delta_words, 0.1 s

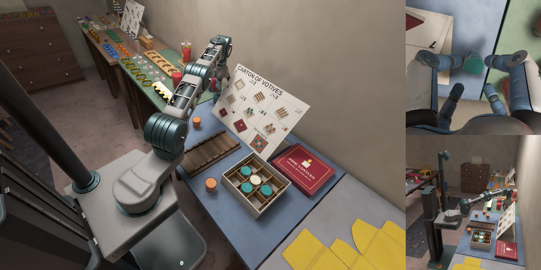R 111 596 922, 1 100 3, -1 -3 100, 60, tips 0 -39 158, 39 0 158, 0 39 158, -39 0 158. Base. Camera 694, 3 73 68, 100 -4 0

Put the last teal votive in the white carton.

R left 1 down 21 away 3 ccw 3 open 3t500499500i502500500m500502500r499500500 B500500500
